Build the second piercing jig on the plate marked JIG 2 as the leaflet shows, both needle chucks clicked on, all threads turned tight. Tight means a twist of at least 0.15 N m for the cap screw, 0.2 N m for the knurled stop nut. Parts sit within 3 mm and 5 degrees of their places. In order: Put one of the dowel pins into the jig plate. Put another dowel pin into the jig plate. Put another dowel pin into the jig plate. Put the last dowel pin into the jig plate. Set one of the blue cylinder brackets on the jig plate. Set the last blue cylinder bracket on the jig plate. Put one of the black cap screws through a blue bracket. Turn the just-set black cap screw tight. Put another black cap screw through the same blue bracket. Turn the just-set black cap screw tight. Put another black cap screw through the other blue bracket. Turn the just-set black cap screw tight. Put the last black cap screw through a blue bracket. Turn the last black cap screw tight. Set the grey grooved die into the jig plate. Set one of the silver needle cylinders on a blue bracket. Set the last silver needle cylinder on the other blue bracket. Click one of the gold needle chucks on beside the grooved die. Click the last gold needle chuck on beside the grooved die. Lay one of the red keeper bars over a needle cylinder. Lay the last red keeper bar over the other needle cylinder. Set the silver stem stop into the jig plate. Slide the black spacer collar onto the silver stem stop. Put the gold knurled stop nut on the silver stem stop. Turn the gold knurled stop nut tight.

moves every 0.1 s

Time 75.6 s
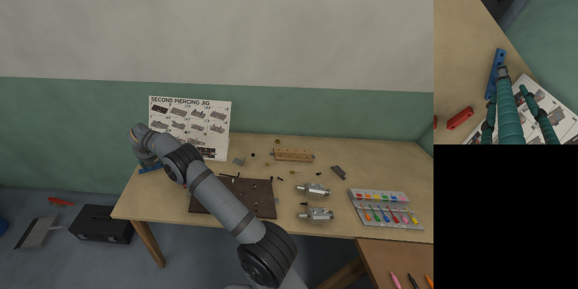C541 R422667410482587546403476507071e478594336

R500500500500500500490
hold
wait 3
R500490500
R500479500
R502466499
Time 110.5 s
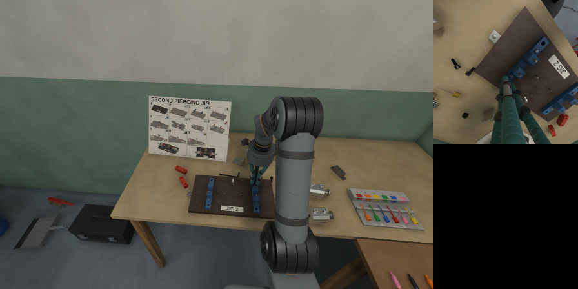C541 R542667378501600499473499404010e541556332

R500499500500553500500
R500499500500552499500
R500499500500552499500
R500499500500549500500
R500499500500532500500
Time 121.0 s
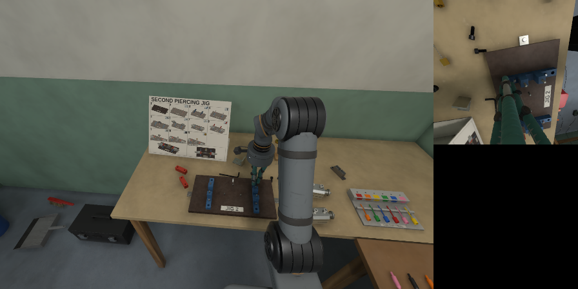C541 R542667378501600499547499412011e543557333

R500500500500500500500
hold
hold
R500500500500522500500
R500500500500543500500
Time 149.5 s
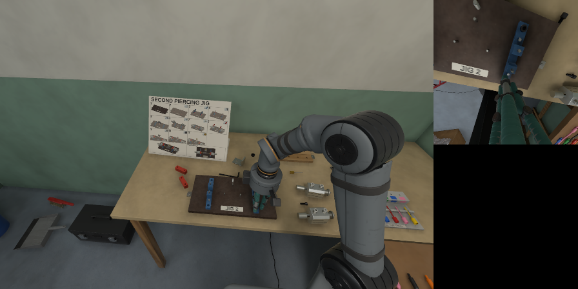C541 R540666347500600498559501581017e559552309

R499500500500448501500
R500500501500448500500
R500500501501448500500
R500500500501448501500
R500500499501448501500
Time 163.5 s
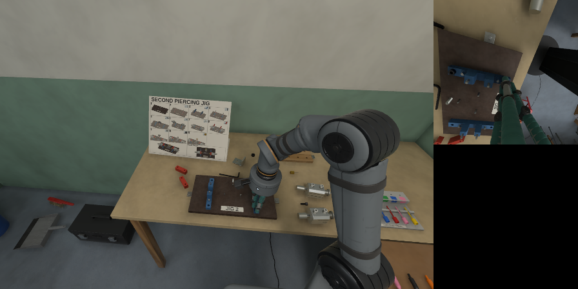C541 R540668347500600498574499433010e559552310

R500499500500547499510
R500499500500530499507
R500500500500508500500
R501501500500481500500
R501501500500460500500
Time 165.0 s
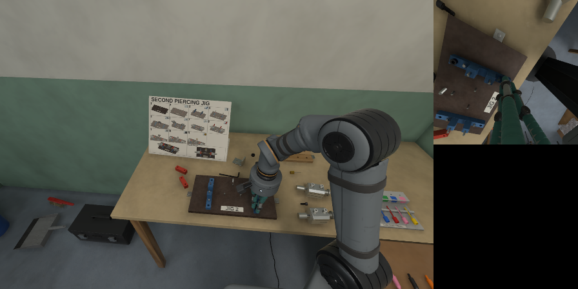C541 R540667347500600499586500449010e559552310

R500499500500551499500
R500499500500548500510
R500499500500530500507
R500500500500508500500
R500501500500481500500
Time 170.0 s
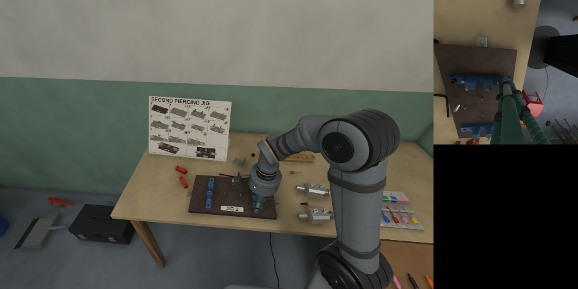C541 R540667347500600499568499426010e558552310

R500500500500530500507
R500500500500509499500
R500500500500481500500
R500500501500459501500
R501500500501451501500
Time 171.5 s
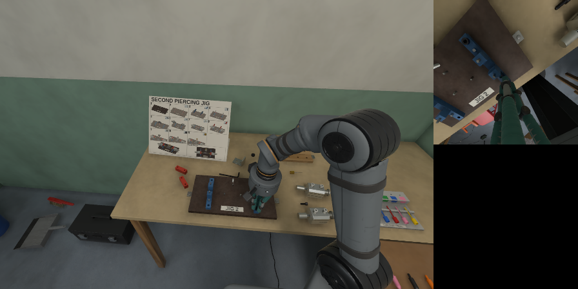C541 R540667347500600499600500497010e558552310

R500500500500543500500
R500500500499550500500e502501499
R500500500499550500500
R500500500500551499500
R500500500500548499510
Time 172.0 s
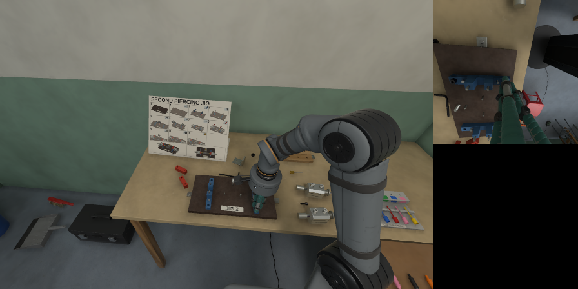C541 R540667347500600499560499420010e558552310

R500500500500530500507
R500500500500508500500
R501500500500481500500
R500500501500460500500
R500500500500451500500
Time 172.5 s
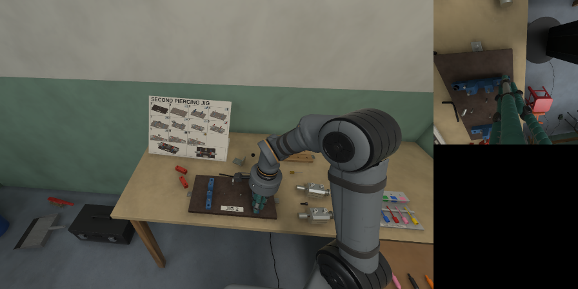C541 R540667347500600499555499417017e559552310

R500500500500449501500
R500500500500449501500
R500500500501453500483
R500500500501470500500
R500500500500491500500
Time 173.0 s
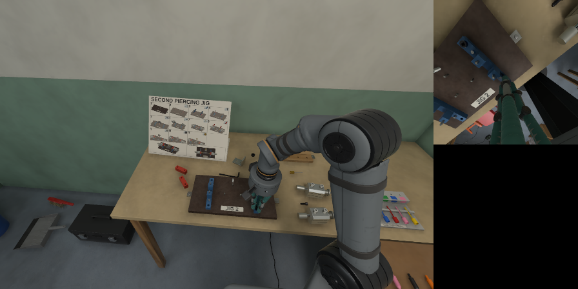C541 R540667347500600499600500495012e559552310

R500500500499518500500
R500500500499541500500
R500500500500550500500
R500500500500551499500e502502498
R500500500499550499500
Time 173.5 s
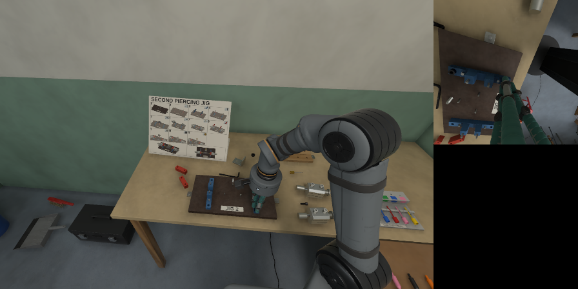C541 R540667347500600499574499433010e559552310

R500500500500547500510
R500500500500531500507
R500500500500509500500
R500500500500481500500
R500500500500459500500
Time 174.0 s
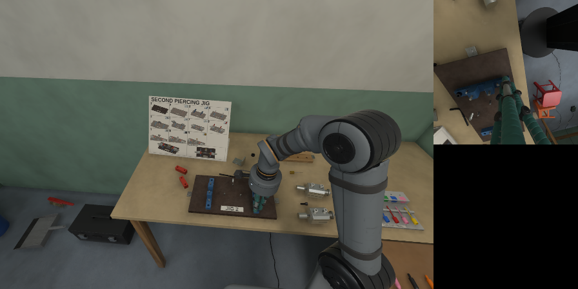C541 R540667347500600499541499409010e559552310

R500500500500451501500
R500500500501449501500
R501500500501449501500
R500500500500453500483
R500500501500470500500
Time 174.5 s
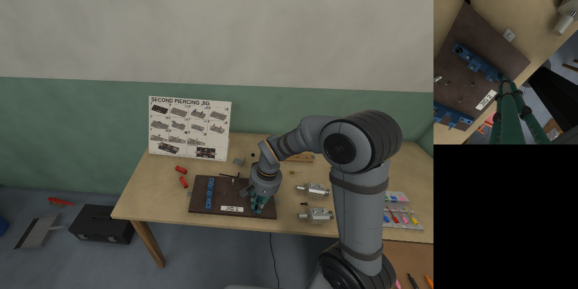C541 R540667347500600499598500478016e559552310

R500500501500491500500
R500500500500518500500
R500500500500540500500
R500500500500550500500
R500500500499551499500
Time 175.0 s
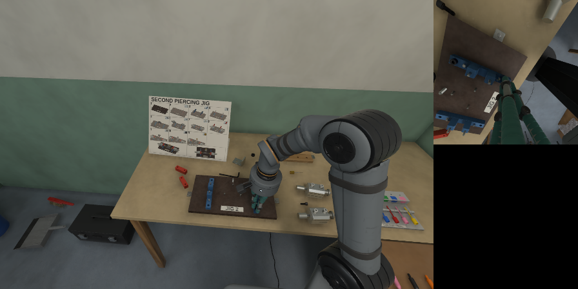C541 R540667347500600499591500458010e559552310

R500500500499551499500
R500499500500547499510
R500499500500530500507
R500499500500509500500
R500500500500482500500
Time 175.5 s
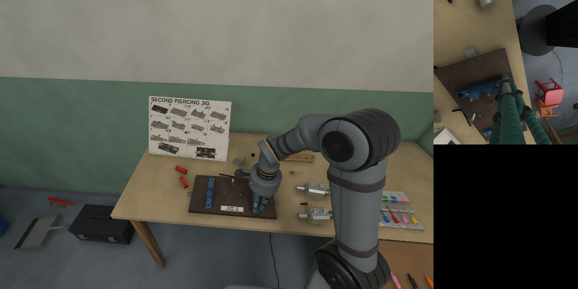C541 R540667347500600499538499407017e558552310

R500501500500460500500
R500501500500450501500
R500500500501449501500
R500500500501449501500
R501500500500453500483
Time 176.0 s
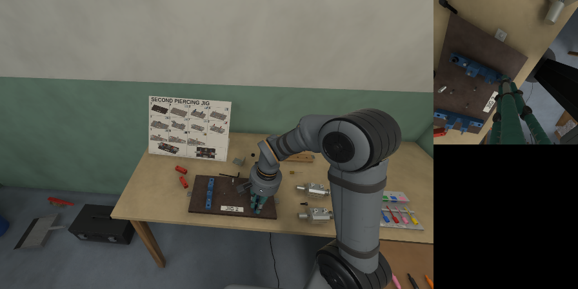C541 R540667347499600499595500470017e558552310

R500500500500470500500
R500500500500491500500
R500500500500518500500e502502499
R500500500500541500500
R500500500500550500500
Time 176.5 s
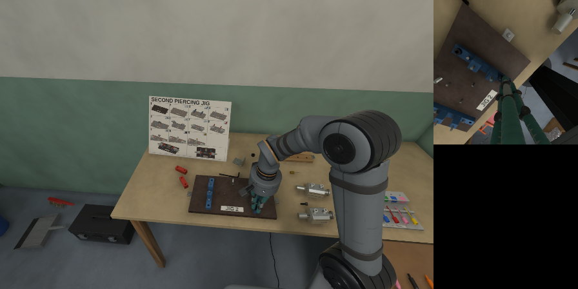C541 R540668347500600499597500476011e559552310

R500500500499549500500
R500500500500487500500
hold
hold
R500500500
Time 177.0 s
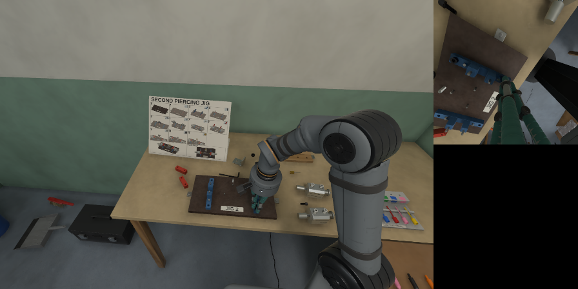C541 R540668347500600499592500460010e559552310

hold
R500500500500502500500
R500500500500506500500
R500500500500511500500
R500500500500513500500
R500500500500512500500
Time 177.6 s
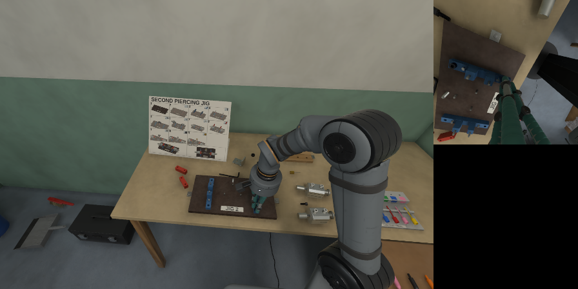C541 R540668347500600499587500451011e559552310

R500500500500496500500
hold
hold
hold
hold
R500500500500501500510
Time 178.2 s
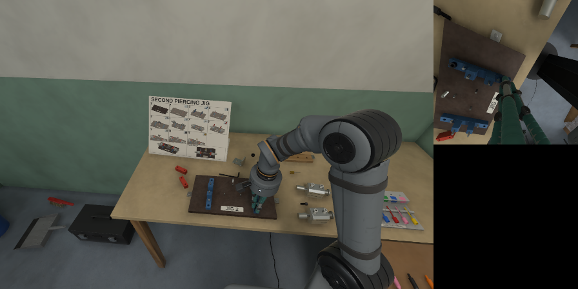C541 R540668347500600499588500452011e559552310

R500500500500501500507
R500500500500500500500
hold
R500497500
R500489500
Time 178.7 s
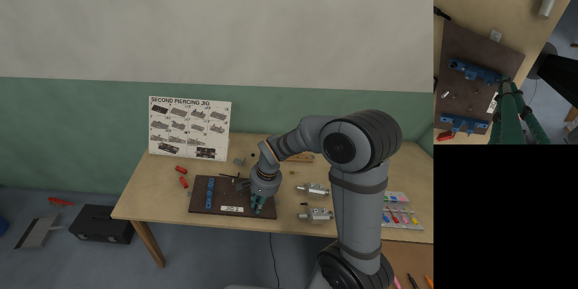C541 R540667347500600499587500451018e559552310

R502480500500499500500
R507472501500497500500
R514474502500492500532
R525485504501481500500
R534497506501472500500
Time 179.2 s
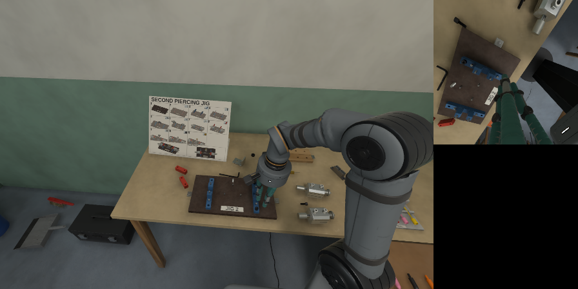C541 R546656348499600500594501465025e565548302

R540504507501468500500
R542506507501468500500
R542506507502468500500
R542506507502467500500
R543506507501467499500
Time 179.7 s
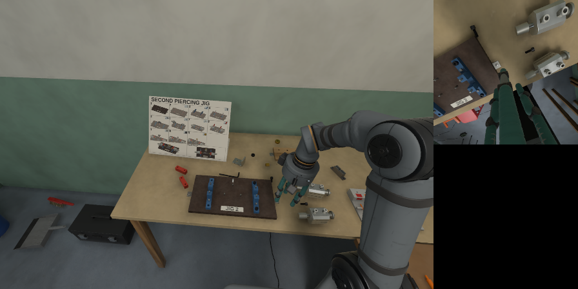C541 R568658352497600502597502525050e575550303

R543506507501467499500
R542506507502468500500
R540506507502469501500
R535507506501471500500
R528510504501477500500
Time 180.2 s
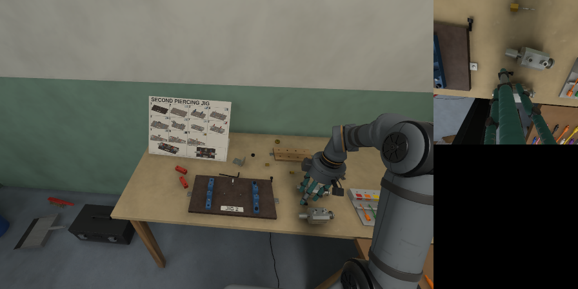C541 R590662355495600501566503575050e586555307

R517515503501487500500
R508516502500495499500
R502511500500499499500
R500505500
hold
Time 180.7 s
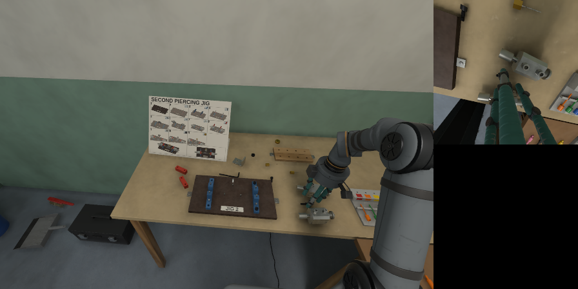C541 R595668356495600501556502583050e589558310

hold
hold
hold
hold
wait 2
R502506500499500500476
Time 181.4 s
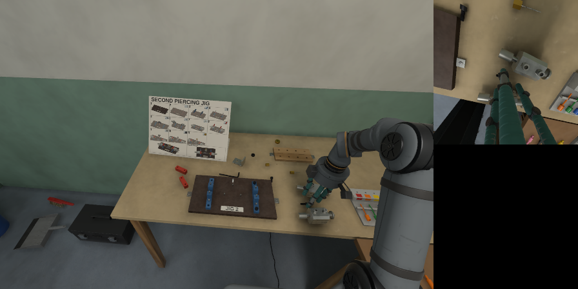C541 R595668356495600501556502583050e589558310

R503510501
R502509501
R501505500
hold
R500501500
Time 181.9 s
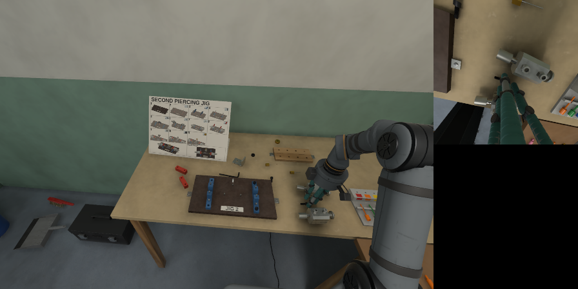C541 R596672356495600500556503583026e590559313

hold
R500500500
hold
R500502500
R500505500
R500506500
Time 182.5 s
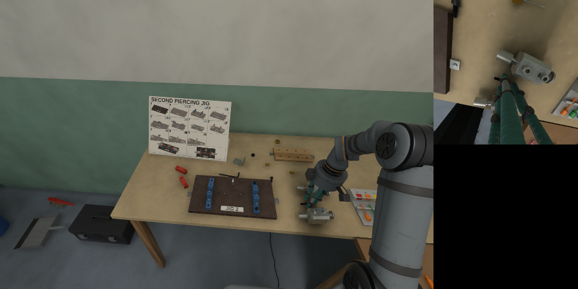C541 R596673356495600500556503583026e590560313

R500505500
R500505500
R500505500
hold
hold
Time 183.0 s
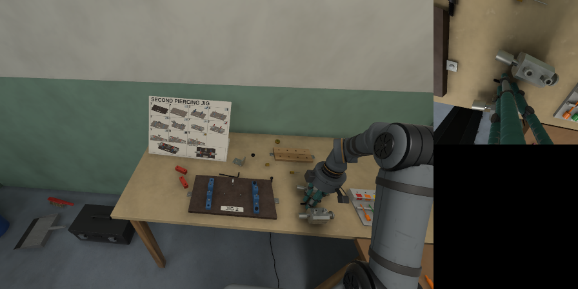C541 R596675356495600500556503583026e591561314

R500500500500500500474
hold
hold
hold
hold
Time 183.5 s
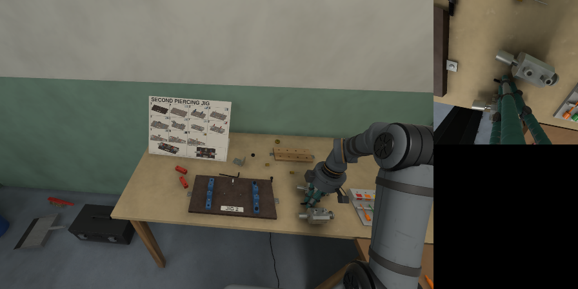C541 R596675356495600500556503583016e591561314

hold
hold
hold
R500490500
R499478500
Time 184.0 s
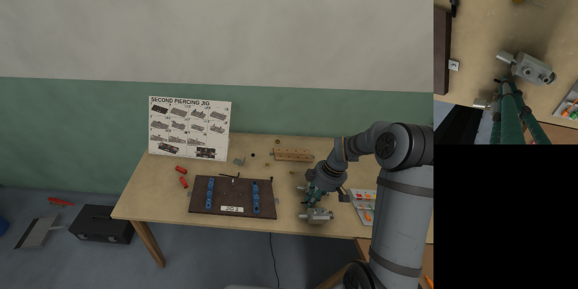C541 R596672356495600500556503583015e590560313

R495468499
R490463499500499499500
R476470498500492491500
R461481496501484482500
R448490495501480477500
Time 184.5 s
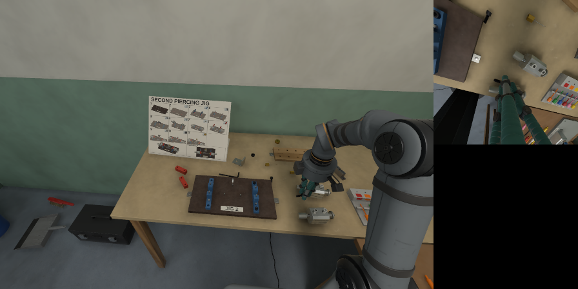C541 R583657355512599503542492590015e579552304

R442495494502479476500e451496499
R440498495504479476500e450501501
R440499495506478478500e446503504
R439498496509478479500
R440497497511479480500
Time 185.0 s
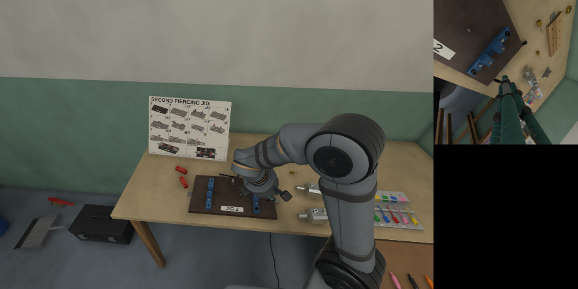C541 R551656353547583528495471596015e550551305

R440497497512479480500
R439497497512479480500
R438496497515479482500
R438496497518479485500
R438496497519478486500
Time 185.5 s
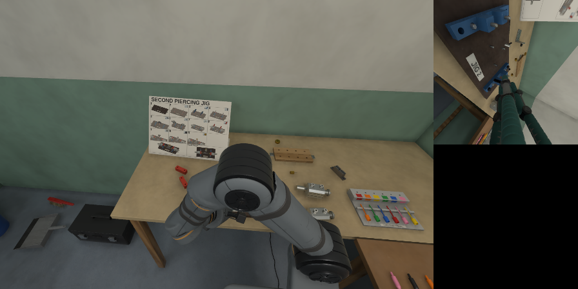C541 R516653352552551569447456573015e511563299

R439497497519479487500e443537470
R444501497519480488500
R453506497517482489500
R470515499510488494500
R487522500
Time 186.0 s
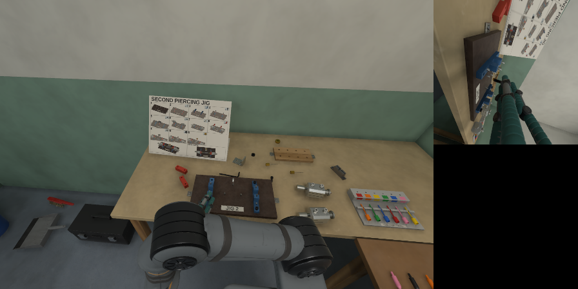C541 R493655350535521591422452541015e485583285

R498518501499499500500
R500509500
R500504500
hold
hold
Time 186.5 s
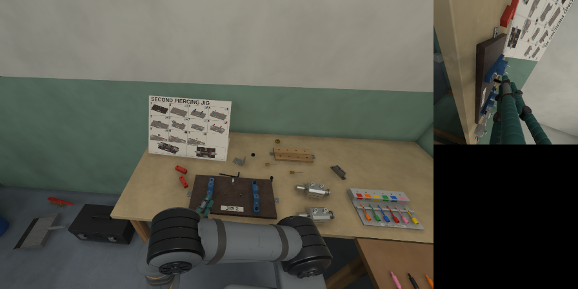C541 R492661350534522592422452540015e482588284

hold
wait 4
R499500499
R498500499
R498502500
R499503500
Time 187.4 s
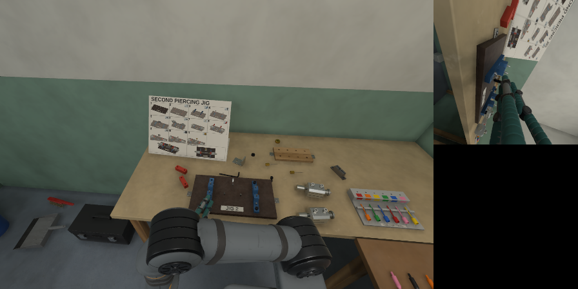C541 R491661350534522591422452540015e482588285

R500503500
R500503500
R500503500
R500504500
R500505500
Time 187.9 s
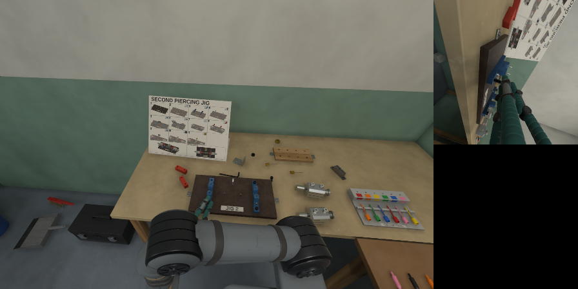C541 R491663350534521592422452540015e481590284

R500500500
hold
hold
hold
hold
hold
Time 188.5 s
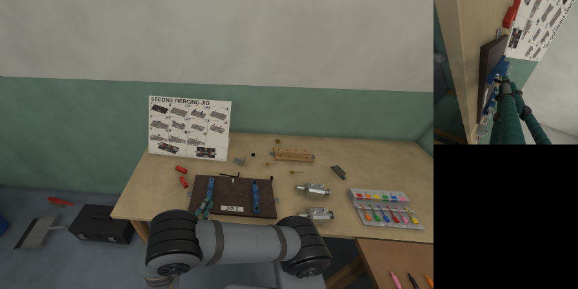C541 R491662350534522591422452540015e481589284

hold
R500499500
R500498500
R501497500
hold
R501500500
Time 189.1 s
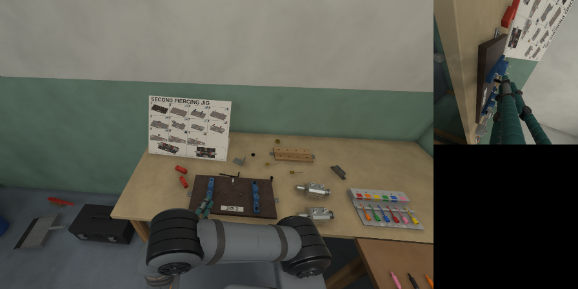C541 R491662350534522591422452540015e482588284

R500502500
R500502500
R500502500
R500503500
R500503500
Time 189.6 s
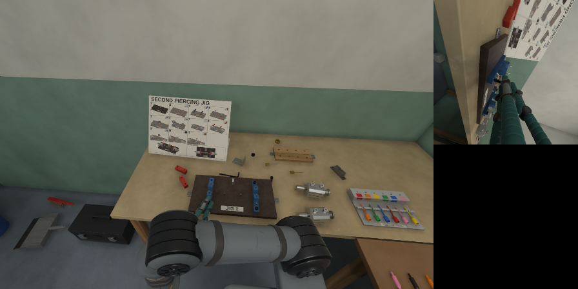C541 R491663350534521592422452540015e481589284

R500500500
hold
hold
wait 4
R500499500
R499498500
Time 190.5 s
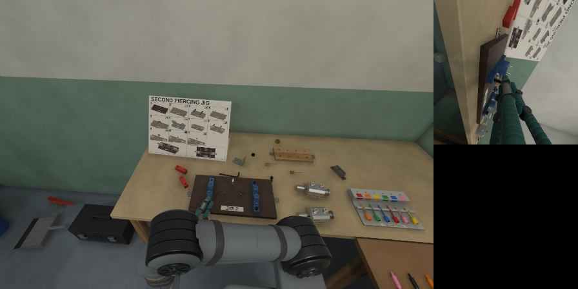C541 R491662350534522591422452540015e482589284

R498498501
R497498501
hold
R499501500
R500503500
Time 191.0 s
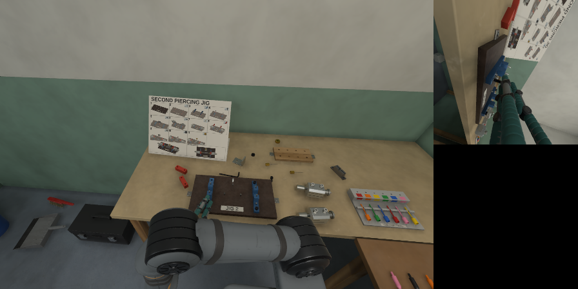C541 R491662350534522591422452541015e481589285

R500503500
R500502500
R500502500500500501500
R500504500
R500505500
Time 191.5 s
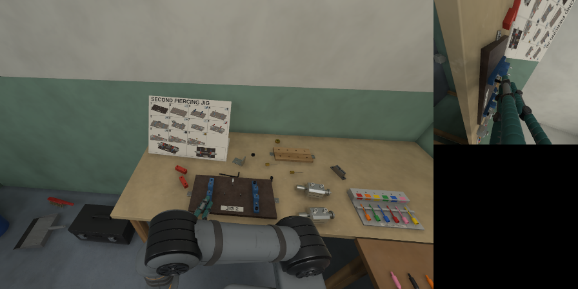C541 R491663350534522591423451540015e481590285

R500506500
R500506500
R500506500
R500505500
R500505500
